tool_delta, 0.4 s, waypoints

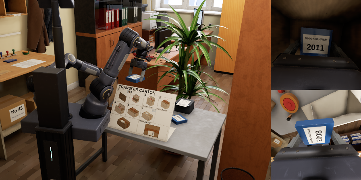R 9 617 1750, -23 94 -26, 75 1 -66, 93. L -250 907 2146, 5 94 34, 98 1 -17, 104. Base. Camera 932, 1 37 93, 100 -2 0

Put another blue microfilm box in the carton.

R509434509496500490497 L541499390 B500500500
